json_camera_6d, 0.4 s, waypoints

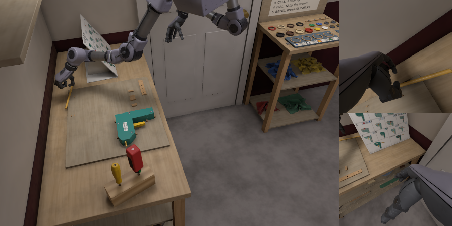R 31 -452 1657, 6 99 14, -75 -5 66, 96, tips 15 -12 123, 26 105 124, 5 106 125, -16 106 122, -40 102 103. L -583 -144 1532, 4 73 68, 94 -25 22, 11, tips 16 -28 108, 22 -64 109, 5 -44 74, -11 -40 66, -27 -38 60. Base. Camera 1846, -4 -73 -68
{"right": {"position": [0.031, -0.452, 1.657], "rotation": [-0.659, 0.142, -0.739, -0.750, -0.049, 0.660], "gripper": 0.096, "thumb": [0.015, -0.012, 0.123], "index": [0.026, 0.105, 0.124], "middle": [0.005, 0.106, 0.125], "ring": [-0.016, 0.106, 0.122], "little": [-0.040, 0.102, 0.103]}, "left": {"position": [-0.583, -0.144, 1.532], "rotation": [-0.336, -0.632, 0.698, 0.941, -0.253, 0.224], "gripper": 0.011, "thumb": [0.016, -0.028, 0.108], "index": [0.022, -0.064, 0.109], "middle": [0.005, -0.044, 0.074], "ring": [-0.011, -0.040, 0.066], "little": [-0.027, -0.038, 0.060]}, "base": [0.000, 0.000, 0.000]}

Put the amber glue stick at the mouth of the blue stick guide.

{"right": {"position": [0.031, -0.452, 1.657], "rotation": [-0.659, 0.142, -0.739, -0.750, -0.049, 0.660], "gripper": 0.096, "thumb": [0.015, -0.012, 0.123], "index": [0.026, 0.105, 0.124], "middle": [0.005, 0.106, 0.125], "ring": [-0.016, 0.106, 0.122], "little": [-0.040, 0.102, 0.103]}, "left": {"position": [-0.580, -0.100, 1.576], "rotation": [-0.350, -0.632, 0.692, 0.936, -0.263, 0.234], "gripper": 0.011, "thumb": [0.015, -0.028, 0.109], "index": [0.022, -0.065, 0.109], "middle": [0.005, -0.044, 0.074], "ring": [-0.011, -0.040, 0.066], "little": [-0.027, -0.038, 0.060]}, "base": [0.000, 0.000, 0.000]}
